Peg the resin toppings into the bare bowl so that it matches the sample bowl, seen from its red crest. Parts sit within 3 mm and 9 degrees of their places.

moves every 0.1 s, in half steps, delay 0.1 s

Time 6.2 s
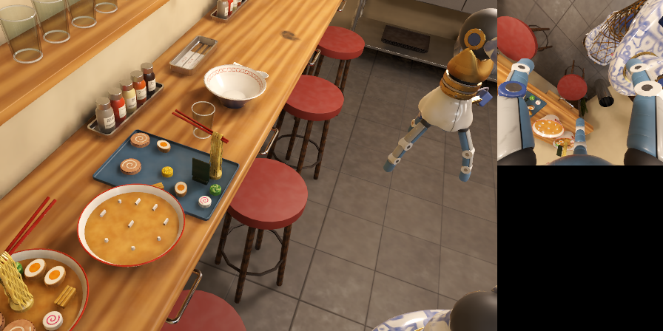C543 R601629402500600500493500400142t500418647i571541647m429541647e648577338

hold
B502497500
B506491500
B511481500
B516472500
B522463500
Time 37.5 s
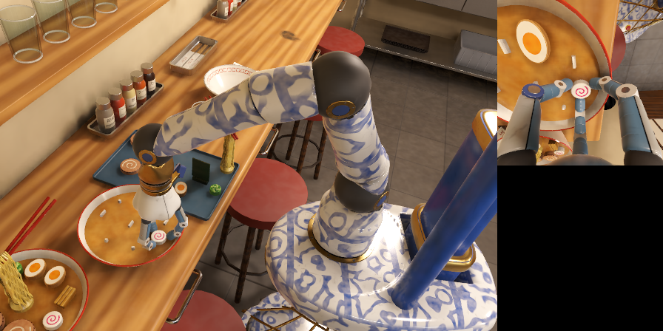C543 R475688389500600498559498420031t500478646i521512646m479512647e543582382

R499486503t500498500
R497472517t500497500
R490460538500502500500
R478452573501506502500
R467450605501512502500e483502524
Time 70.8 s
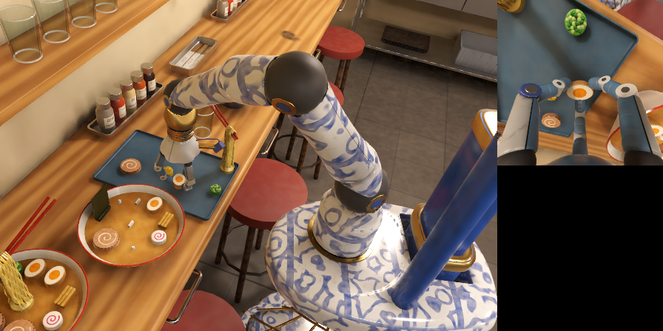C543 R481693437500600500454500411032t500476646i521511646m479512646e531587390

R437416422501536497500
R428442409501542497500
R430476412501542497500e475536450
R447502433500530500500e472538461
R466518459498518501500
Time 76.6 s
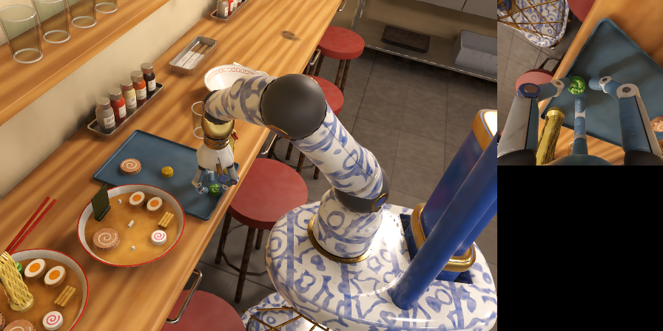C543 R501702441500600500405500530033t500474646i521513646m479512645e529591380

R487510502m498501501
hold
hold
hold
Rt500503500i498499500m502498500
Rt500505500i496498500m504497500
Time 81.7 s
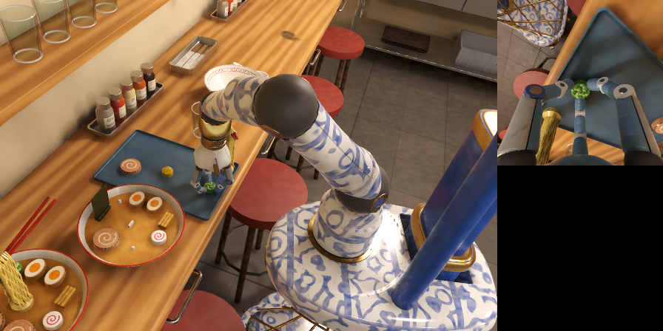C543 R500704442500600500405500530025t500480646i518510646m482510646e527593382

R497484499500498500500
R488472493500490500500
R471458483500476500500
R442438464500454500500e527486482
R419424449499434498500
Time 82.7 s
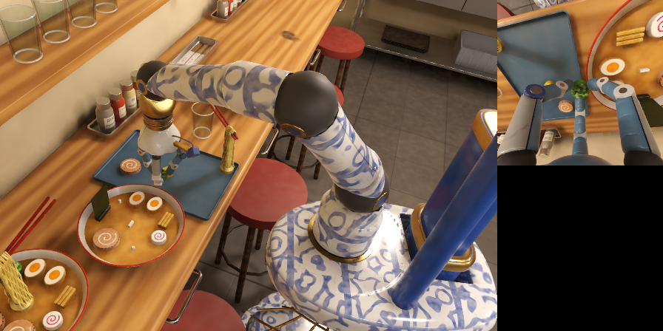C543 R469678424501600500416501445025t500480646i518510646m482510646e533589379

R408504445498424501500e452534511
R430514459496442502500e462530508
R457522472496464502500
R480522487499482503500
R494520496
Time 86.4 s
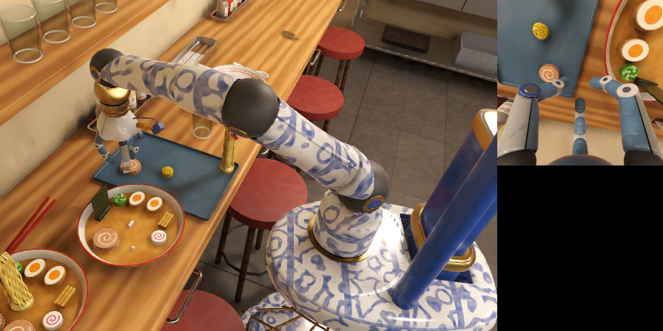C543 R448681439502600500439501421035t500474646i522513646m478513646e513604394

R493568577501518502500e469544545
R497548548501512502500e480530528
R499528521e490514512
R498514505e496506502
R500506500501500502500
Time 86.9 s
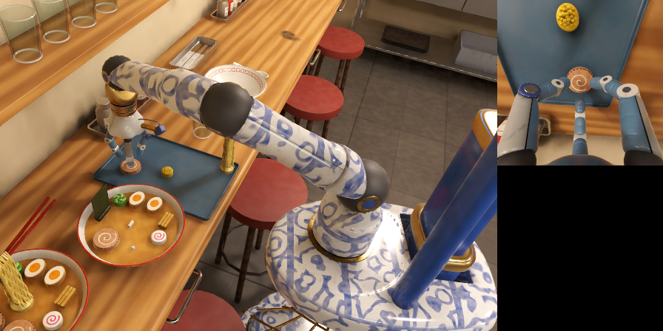C543 R446696457501600500428501431035t500474646i522513646m478513646e505614405

R500502500
hold
hold
R500502500t500494500i506503500m494503500
R500502500500502500500t500488500i511506500m490506500
Rt500488500i511506500m489506500
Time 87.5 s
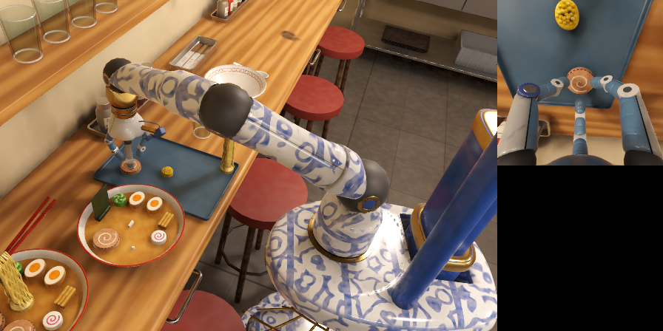C543 R446698457501600500428500431041t500471646i524514646m475514646e505614404

R500500500501502502500
hold
R500502500
R498516501
R500530500
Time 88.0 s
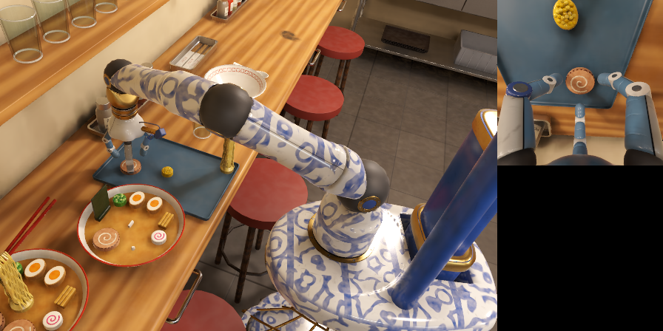C543 R446698457500600500427500432062t500461646i534519646m466519646e505614404

R501530502
R501520502
R500510500
hold
hold
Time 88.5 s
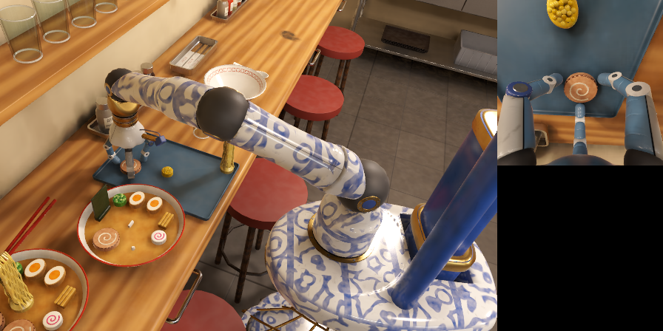C543 R446704457500600500427500432062t500461646i534519646m466519646e504616404

hold
Rt500504500i496498500m504498500
hold
Rt500504500
Rt500504500i496498500m504498500
Rt500504500i496498500m504498500
Rt500504500
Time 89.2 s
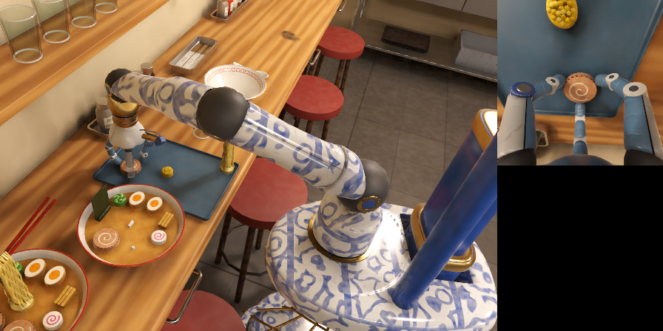C543 R446704457500600500427500432051t500467646i529517646m471517646e504616404

Rt500501500i499500500m501500500
Rt500503499i495497499m505497499
Rt500507498i491494497m509494497
Rt500508497i488493496m511493496
Ri489494496
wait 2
R500494500
R502486499500502500500
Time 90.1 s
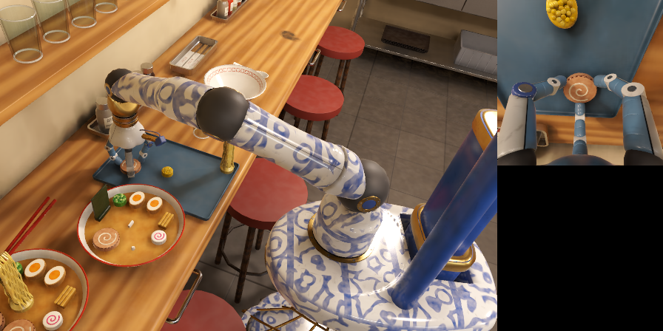C543 R446704457500600500427500432048t500468646i528516646m472516646e504616404

R506472490498512501500
R514456479498526501500
R527436460499548498500e525464452
R536422442499570498500e536458433
R540422429499584498500e546454426
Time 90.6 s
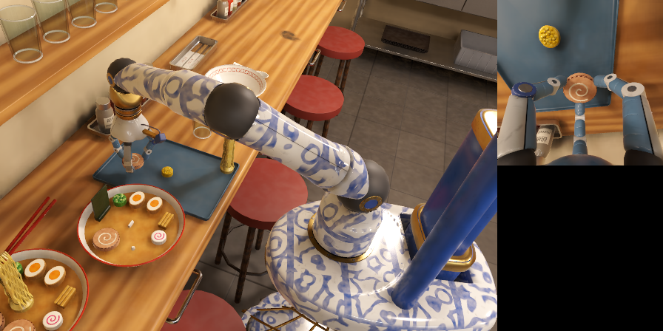C543 R450693451500600500411500453048t500468646i528516646m472516646e507610399

R542430423499592498500e548460425
R541452420499594498500e543474425
R536474420499594498500e539488425
R532490420498592496500e533500428
R526496418496592497500e531510427
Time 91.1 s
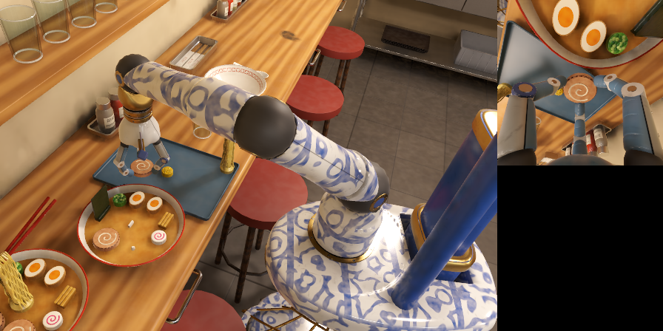C543 R460679430500600500406500535048t500468646i528516646m472516646e519601379

R521498416499592498500e529518428
R515500414499592498500e528524430
R511500414499592498500e526528436
R506500412499594498500e525532438
R500500411499594498500e523536444
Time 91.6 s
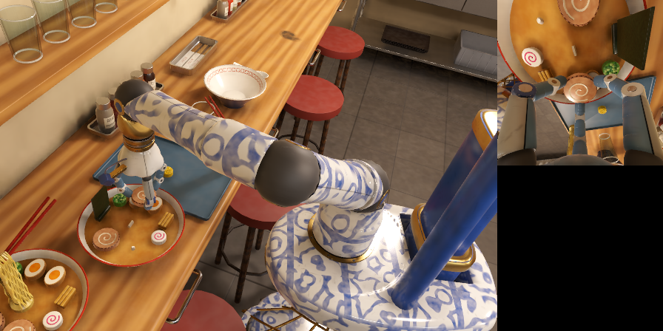C543 R465679407501600499466501594048t500468646i528516646m472516646e528606359

R497500412499592498500e520538450
R494500416499588498500e518538455
R493500423497580499500e515534463
R494502443497558499500
R497504466499536498500
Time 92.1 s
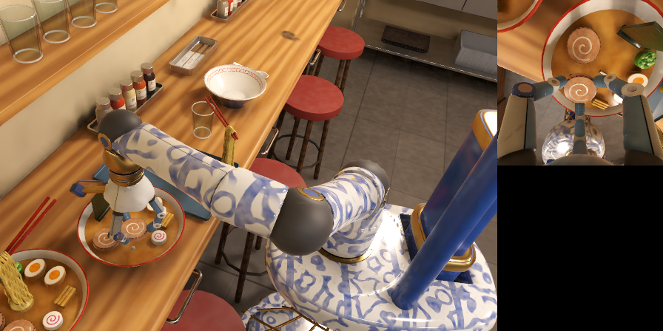C543 R463679385501600498543501590048t500468646i528516646m472516646e533616346

R499508485500518500500
R500512496
R500510500
R500508500
hold
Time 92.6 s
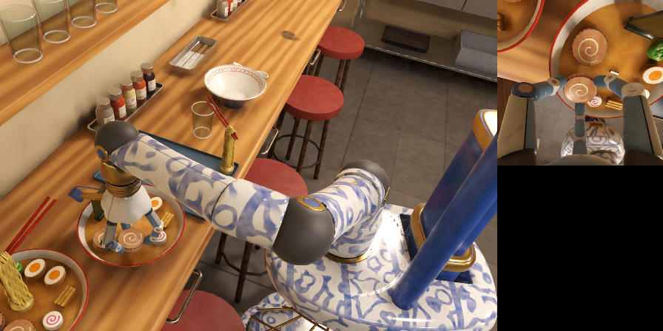C543 R463682382502600498553501585048t500468646i528516646m472516646e534618344

hold
hold
R501512502500502500500
R503522501500504500500
R503518501m511495497
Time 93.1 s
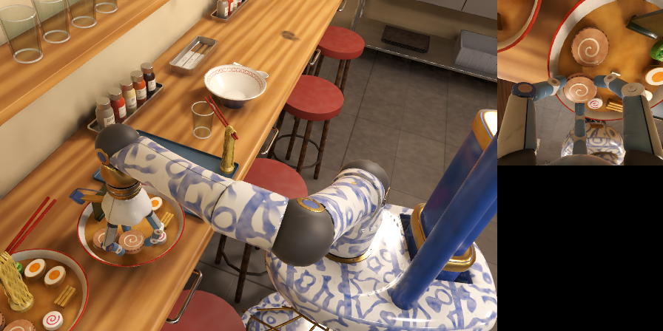C543 R463684382502600498554500584048t500468646i528516646m472516646e534619344

R500510500
R500510500
R500510500
R500506500
hold
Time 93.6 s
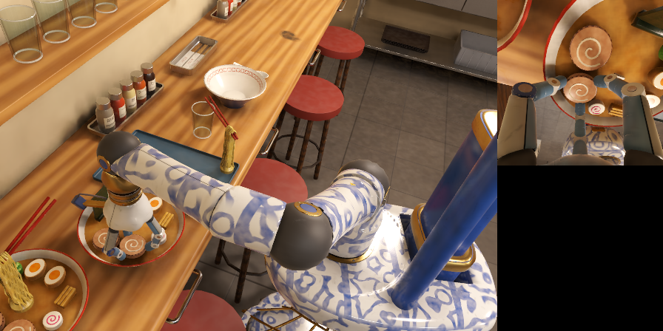C543 R463687382502600498555501584048t500468646i528516646m472516646e534620343

hold
hold
R500504500t500504499i495497498m506497498
R500506500t500499500i499500500m501500500
Ri501500500m499500500
Rt500498500i501501500m498501500
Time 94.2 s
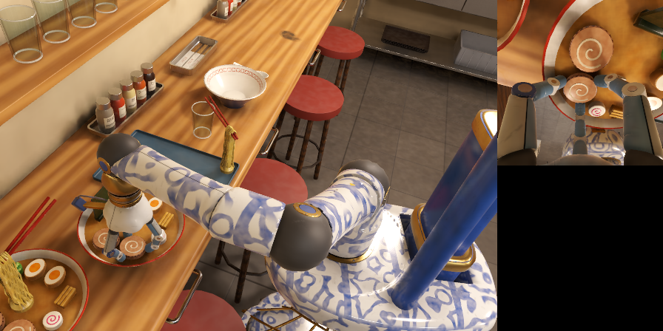C543 R463688382502600498555501584049t500467646i529516646m472517646e533621343

Rt500498500i502501500m498501500
R500496500t500498500i502502500m498501500
R500492500
R502486504t500498500m498501500
R510474515500494500500i501501500e504488503
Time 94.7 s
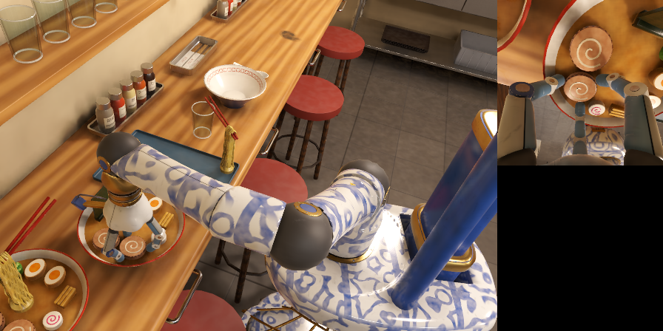C543 R463687382502600498555501584055t500465646i531518646m469518646e533620343

R519458533500486500500e508476507
R536438563501474502500e512454521
R552422592500464500500i501500500e517436534
R564408611500456500500e517424547
R567404616502454499500t500499500e519420557
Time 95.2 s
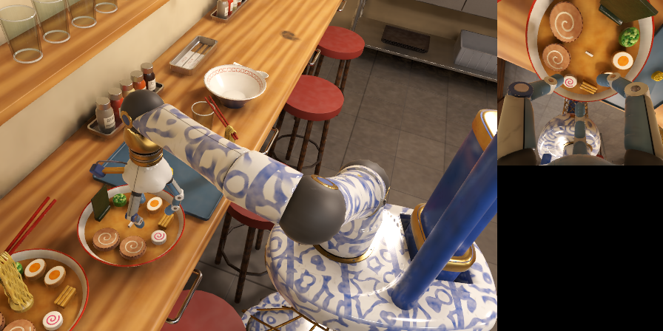C543 R472672397500600498535502594058t500463646i532519646m468518647e536611347

R568422620502452499500e519426562
R569448622502452499500e514436564
R569474622504452498500
R568488620504452498500
R568498620504452498500
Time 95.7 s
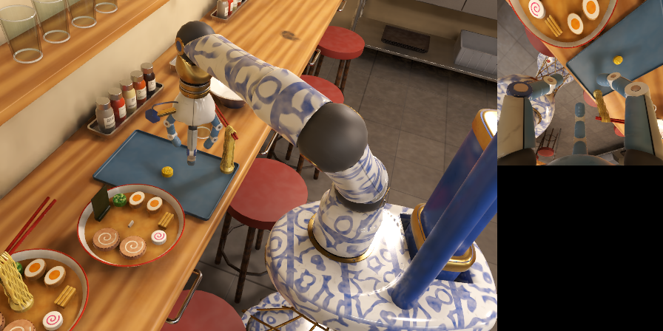C543 R491657429500600498491502600058t500462646i532518646m468518647e541591364

R568504620504452498500
R568514614504454498500
R561522606502458499500e510472580
R545530578502468499500
R527534549504480500500
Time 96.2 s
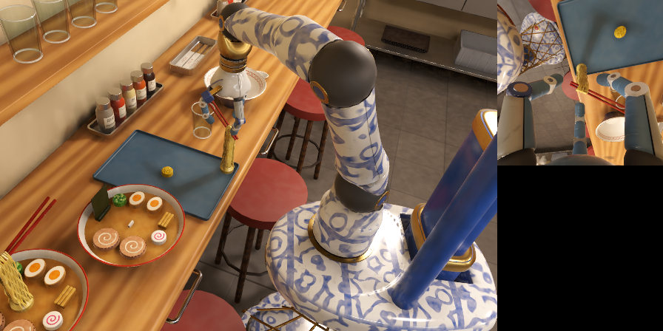C543 R508661458500600498452502588058t500462646i532518646m468518647e545580387

R512526523504490500500
R504514507
R501506502
hold
hold
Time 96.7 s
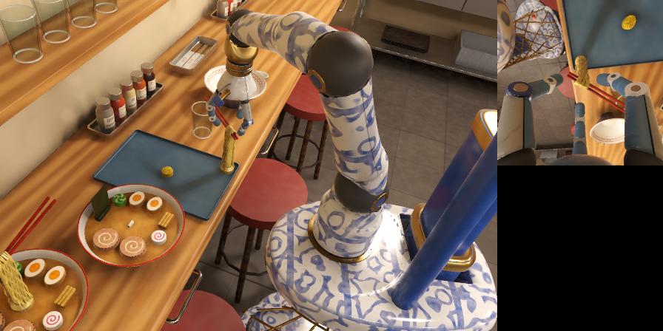C543 R511666462500600500446500584058t500462646i532518646m468518647e545579392

R501502497500502500500t500499500i501501500m498501500
R502506495500504500500
R502526495
R501546497
R500558500
R501560502
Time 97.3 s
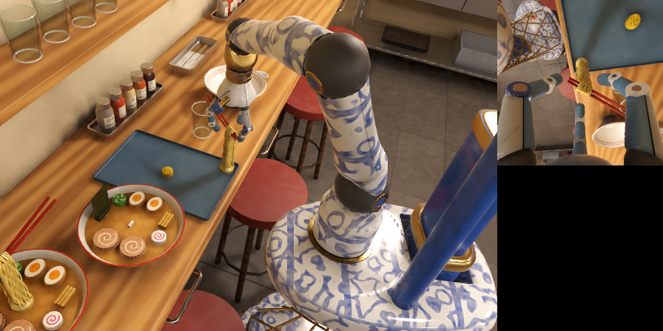C543 R511671461500600499448501585061t500461646i533519646m466519647e544580392

R501552502
R500540500
R500526500
R500516500
R500508500
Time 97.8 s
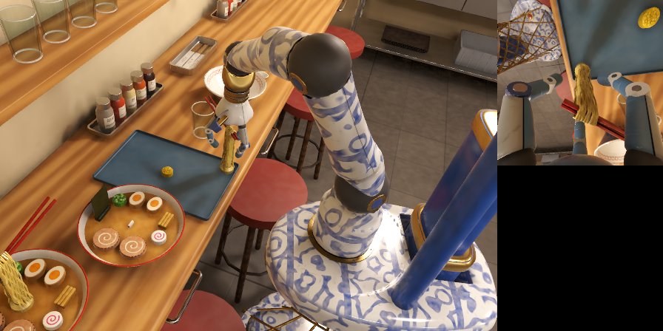C543 R511684461500600499448500585061t500461646i533519646m466519647e538582395

hold
hold
hold
Rt500504500i496498500m504498500
hold
Ri496498500m504498500
